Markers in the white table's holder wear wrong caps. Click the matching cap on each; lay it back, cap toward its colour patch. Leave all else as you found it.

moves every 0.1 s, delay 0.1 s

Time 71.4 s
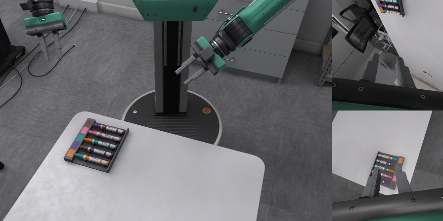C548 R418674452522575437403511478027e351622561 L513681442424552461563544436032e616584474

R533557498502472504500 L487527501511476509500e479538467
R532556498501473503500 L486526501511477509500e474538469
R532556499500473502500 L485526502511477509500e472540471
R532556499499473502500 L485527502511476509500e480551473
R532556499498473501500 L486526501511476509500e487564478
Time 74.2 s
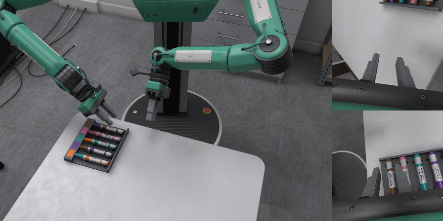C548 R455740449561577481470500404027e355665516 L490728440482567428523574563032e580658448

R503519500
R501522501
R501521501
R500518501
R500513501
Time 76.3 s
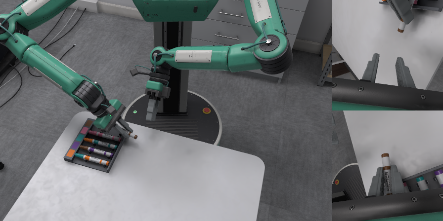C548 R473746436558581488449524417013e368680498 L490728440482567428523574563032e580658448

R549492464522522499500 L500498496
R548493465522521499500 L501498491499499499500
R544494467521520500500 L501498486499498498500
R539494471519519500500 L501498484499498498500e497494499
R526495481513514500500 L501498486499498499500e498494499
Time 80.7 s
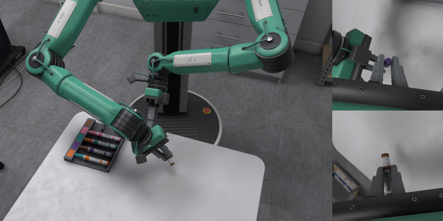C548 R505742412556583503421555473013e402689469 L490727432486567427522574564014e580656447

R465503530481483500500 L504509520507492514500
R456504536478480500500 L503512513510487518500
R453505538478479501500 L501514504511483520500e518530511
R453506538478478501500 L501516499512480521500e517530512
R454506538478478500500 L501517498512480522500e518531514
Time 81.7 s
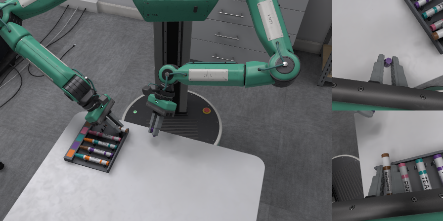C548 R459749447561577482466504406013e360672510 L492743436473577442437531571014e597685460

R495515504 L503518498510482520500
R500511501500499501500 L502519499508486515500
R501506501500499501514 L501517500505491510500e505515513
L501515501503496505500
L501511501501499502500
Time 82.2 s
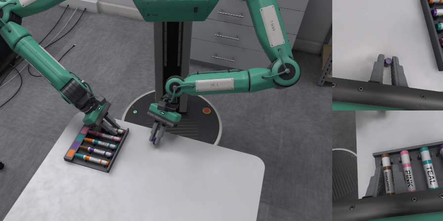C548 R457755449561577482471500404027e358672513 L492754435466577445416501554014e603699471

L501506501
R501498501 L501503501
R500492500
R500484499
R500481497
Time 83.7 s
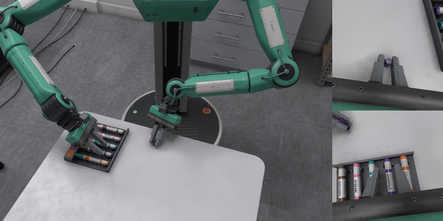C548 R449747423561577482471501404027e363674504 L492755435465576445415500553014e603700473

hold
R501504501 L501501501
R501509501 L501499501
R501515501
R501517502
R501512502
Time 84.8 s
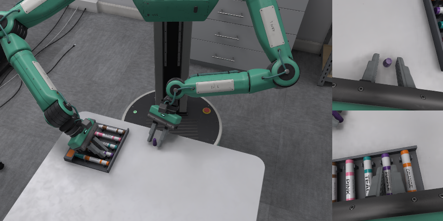C548 R449755423561577481471500404013e364678504 L492755435465577446415500553032e603700473

R501494501 L500493501
R501489501 L501486501
R502483501501501500500 L502478501499502498500
R507480500502502500500 L501473501497504496500e499483487
R519484497507506500500 L500476501494509491500e494478482
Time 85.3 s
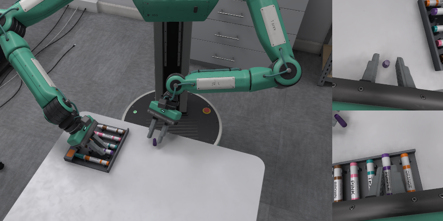C548 R450750423561577481470501405013e363676504 L493748435466577446417502555032e604698471

R533491493512512500500e514504475 L499481503492514485500e490476480
R547494490517517500500e524509464 L499485503490517481500e486474479
R556493488521520499500e532513458 L499485503488519480500e484472479
R560492488523521499500 L500486503488519479500e484471480
R560492488523521500500 L500486504488519479500e482470481
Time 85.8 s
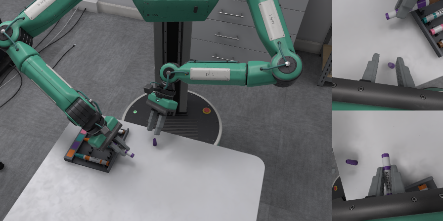C548 R472745418558581489446528421013e373679490 L492739436473576441442536573032e598685461

R560492488523522500500 L500486504488520478500
R558493489522522500500 L500486502488519478500
R551494491521521499500 L499486498488519478500
R540495493519518499500 L499486495489518478500
R524496496513513500500 L498487490490516479500
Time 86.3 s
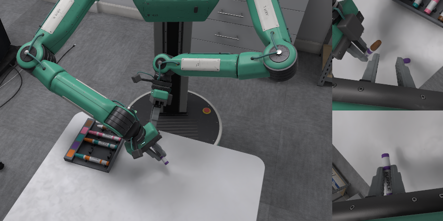C548 R502742412556583501423553464013e396684470 L491732436481572433492567574032e588668451

R510497498507508500500 L497488488490514481500e480469491
L498491489493509486500
R500499502501501500500 L499495492496504492500
L500498496
hold
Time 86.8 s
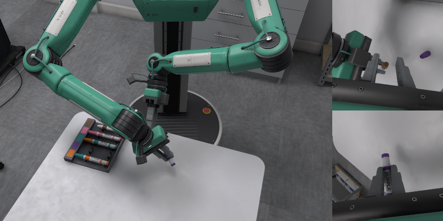C548 R506741411556583504420556478013e402685467 L490727431487567427523574564032e580655447

hold
hold
L502501498
L505503495
L509506491
L511509488
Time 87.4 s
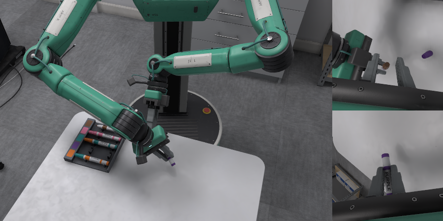C548 R506741411556583504420556478013e402685467 L491728429487567427523574564032e580655448

L510509488500501500500
L509507490
L506503495
L502501499
hold
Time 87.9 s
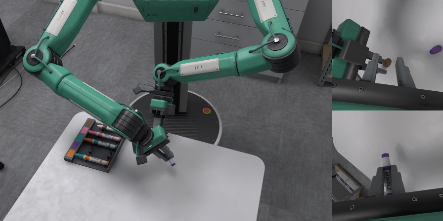C548 R506741411556583504420555478013e402685467 L495732423486567427523574564032e585656448

hold
L501498501500500500468
hold
hold
hold
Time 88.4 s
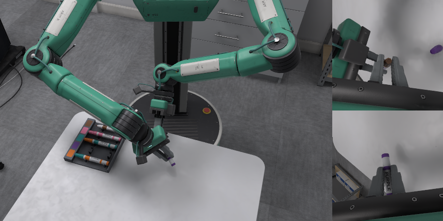C548 R506741411556583504420556478013e402685467 L495732423486567427523574564014e585656448

hold
L499498503
L497496506
L494493510
R501500499 L491491514
L492491514e489498499
L493492512e490498499
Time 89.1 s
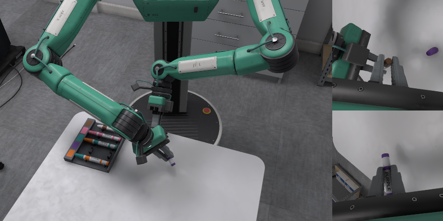C548 R506741411556583504420556478013e402685467 L493730426486567427523573564014e583656448

L494494509e493498499
L496496507
L499497504
hold
hold
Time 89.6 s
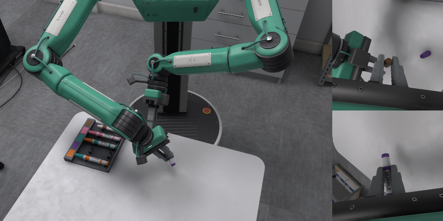C548 R506741411556583504420556478013e402685467 L490728431486567427523573564014e580655447

R498499501497497500500 L502499507500500501500
R492500503493493500500 L503499514500501502500
R478502507487488500500 L505500519500502502500
R464503509481483500500 L505500521501503502500
R451504512478480501500 L503500515
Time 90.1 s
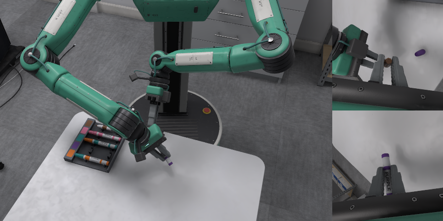C548 R502742412556583500423552464013e397685469 L491728435484567428523574563014e581657448

R444505514478479501500 L501499506500501501500
R442506513478479501500
R442506513477478501500
R442506514477478501500
R444506514479479500500
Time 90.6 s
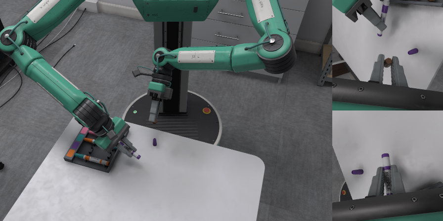C548 R471745418557581488446526420013e374680489 L492728439481567428523574563014e583657448

R454509511482483500500
R467512508486487501500
R482514505492492501500
R494515502
R500511501
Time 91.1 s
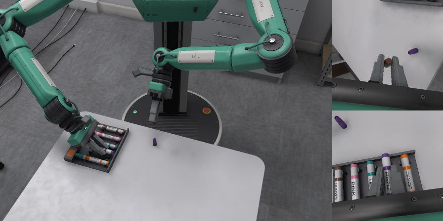C548 R449751423562577481470500404013e364676504 L492728439481567428523574563014e583657448

R501506501500500500514
hold
hold
hold
R501498501 L501500501
R501491501
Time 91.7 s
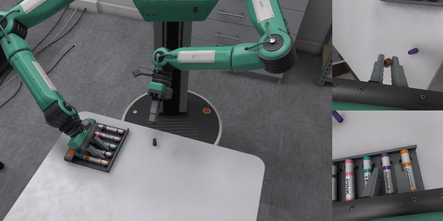C548 R449755423562576481471500404027e364678504 L492728439481567428523574563014e583657448

R501484501
R502480504
R504482511
R508488525e492488508
R513495539
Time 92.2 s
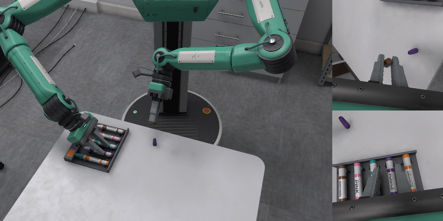C548 R449748425562576481471500404027e362674506 L492728439481567428523574563014e583658448

R515498546
R515500546
R512499536
R508499523
R504499511
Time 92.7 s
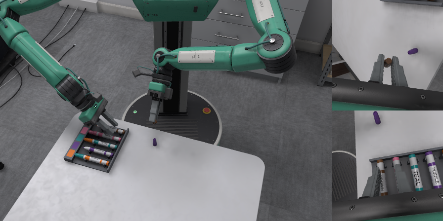C548 R456747446561577481471500404027e357669514 L492728439481567428523574563014e583658448

R502499504
hold
hold
R501504501
R501510501
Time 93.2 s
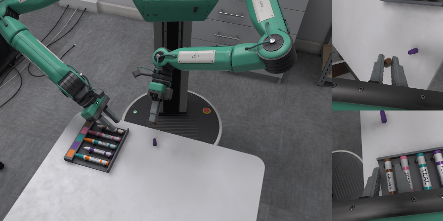C548 R457747449562577481471500404027e357668515 L492728439481567428523574563014e583658448

R501516501
R501517500
R501513500
R501507501499500500473
R501502501
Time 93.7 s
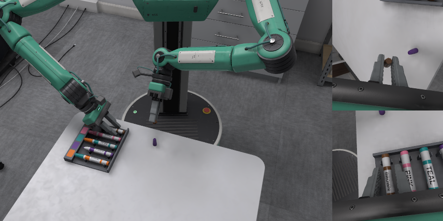C548 R457755449562576481471500404027e358672514 L492728439481567428523574563014e583658448

hold
hold
L501499501
R501494501
R501488500
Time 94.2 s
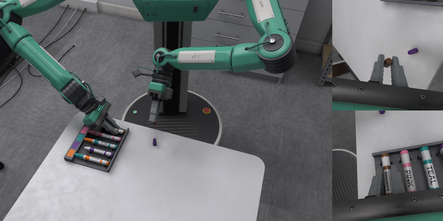C548 R457755449562576481471500404013e359673514 L492728439481567428523574563014e583658448

R502482500501500500500
R505480498503502500500
R515485489507506500500
R528491480512511500500
R539494471517516500500e526524459
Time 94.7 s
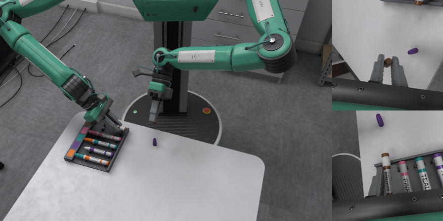C548 R461747445561578483465507407013e359672512 L492728439481567428523574563014e583657448

R545494465521520500500e534525451
R548493463522522500500e541524449
R549493464522522500500 L501499500
R549492464522522500500 L500499496500501501500
R548492464522522499500 L500499491501503502500e507494500
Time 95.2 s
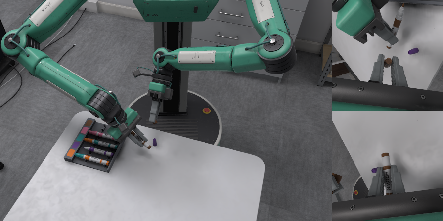C548 R486744426556582493434540436013e378684487 L492728438481567429523574563014e583658448

R544493467521520499500 L500499486501504503500e512492500
R538494472519518500500 L500500484501504504500e514495501
R526496481513513500500 L500500486501503503500
R514497491507508500500 L500499489501503502500
R505498498503504500500 L499498495
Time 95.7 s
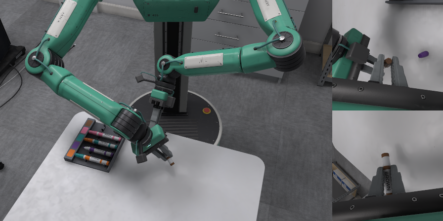C548 R506742411556583504420555475013e402689469 L492728430473568431523574564014e588655448

L500499499500501501500
R500499501
hold
hold
L504501495
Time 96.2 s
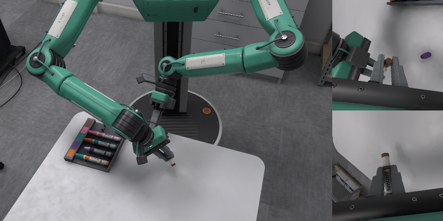C548 R507741411556583504420556478013e403689468 L491728429472567432523574563014e590654448

L507503490
L508503491
L508502494
L506502496
R500499501 L504501497
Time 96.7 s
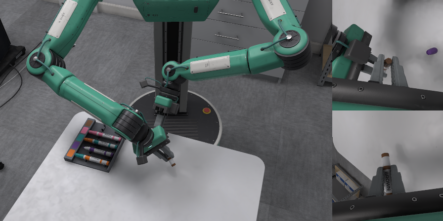C548 R507741411556583504420556478013e403689468 L495730425472567432523574563014e593654449

L500501498
L498502499
L496502500
L496501499
hold
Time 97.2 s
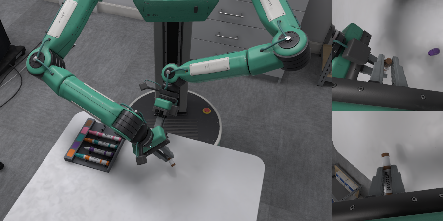C548 R506742411556583504420555477013e403689468 L494731424472567432523574563014e593655449

L499499499
L500500501500499500500
L502502501499497498500
L504503499497494495500e485499497
L506503495497491492500e479500497
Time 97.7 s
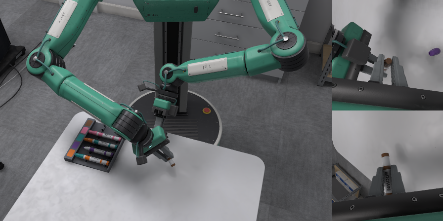C548 R506742411556583504420555477013e403689468 L495732424476567430523574563014e591656449

L507504490498493494500e488502499
L510506488499497497500
L512508486
L513508486
L511507487
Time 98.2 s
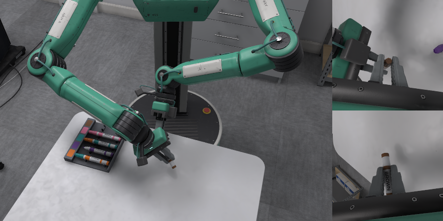C548 R507742409557582502420555478013e404689468 L496733421484567428523574563014e587655448

hold
L505502494
L501498500
L497496504
L496495506
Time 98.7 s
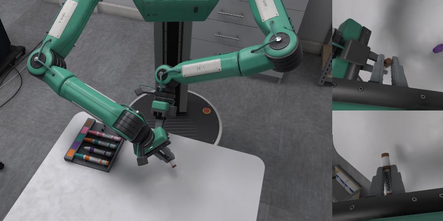C548 R507742410556583503420555478013e404689468 L496732422486567427523574563014e586656448

L497496505
hold
hold
L499498503500500500518
hold
hold
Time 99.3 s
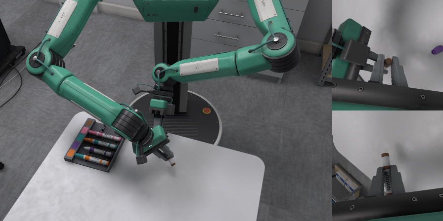C548 R506741411556583504420556478013e403689468 L495732423488567427523574564014e585656448

hold
hold
hold
L500498502
L497496507
L493492513e491498499
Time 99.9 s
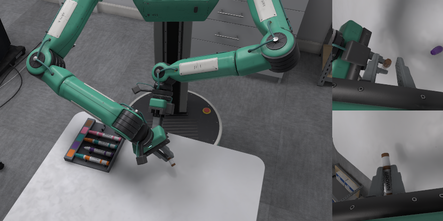C548 R506741411556583504420556478013e403689468 L495731423487567427523574564032e584656448

R499499502499499500500 L491490518e490496498
R496500505497497500500 L491490521500501501500e492499499
R485501513491492500500 L496494525501500504500e500503500
R474502522486487500500 L502500525503498507500
R463504531481482500500 L504505518506493512500
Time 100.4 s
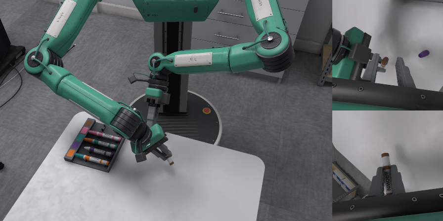C548 R503742413556583502421554470013e399689471 L491728433485567428522574564032e581656447

R456505536478479501500 L502509510509488517500
R453506538478479501500 L502511502511483520500
R452506539478479501500 L501512499511481521500
R453506539478478500500 L501513498511481521500e517530513
R454506538478478500500 L501513498512481521500e517528514
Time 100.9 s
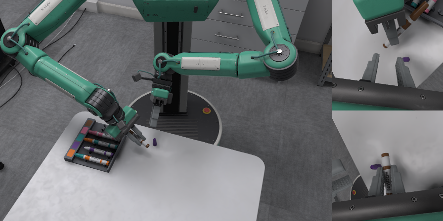C548 R479745432557582489441532426013e374683492 L491733437480573434482563576032e590670452

R458506535480480501500 L501512498512480522500e517529516
R464508530482483501500 L502512497511480521500e517529517
R476512520488489500500 L503513497511481521500e516529519
R488515510494494500500 L502513498512481521500e516528520
R497514504 L502513498511482520500e514526520
